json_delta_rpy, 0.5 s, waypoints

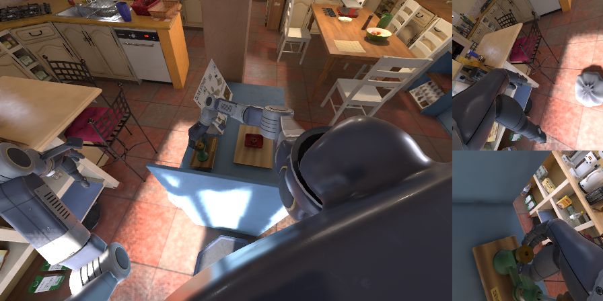R 565 -217 995, 0 -1 -100, 4 100 -1, 32, tips 15 23 125, 24 70 126, 6 69 126, -10 40 66, -21 39 60. L 546 190 1209, 0 0 -100, -100 0 0, 96, tips 15 12 123, 21 -106 124, 4 -106 125, -13 -107 122, -28 -104 102. Base. Head -36 56. Camera 93 -42 1662, 46 -33 -83, -58 -81 0

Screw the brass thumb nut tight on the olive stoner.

{"right": {"position": {"x": -0.8, "y": -1.1, "z": -0.4}, "rotation": {"roll": 0.0, "pitch": -0.3, "yaw": -35.3}, "grip": 0.14, "thumb": {"thumb_x": 2.5, "thumb_y": 21.1, "thumb_z": -5.7}, "index": {"index_x": -1.0, "index_y": -11.2, "index_z": -3.2}, "middle": {"middle_x": -0.2, "middle_y": -10.8, "middle_z": -4.4}, "ring": {"ring_x": 0.0, "ring_y": 0.0, "ring_z": -4.9}, "little": {"little_x": 1.0, "little_y": 1.0, "little_z": -5.5}}, "left": {"position": {"x": -0.4, "y": -0.3, "z": 0.2}, "rotation": {"roll": 0.0, "pitch": -0.1, "yaw": 0.0}}, "base": {"forward": 0.0, "left": -0.1, "turn_left": 0.0}, "head": {"pan": 0.1, "tilt": 0.0}}
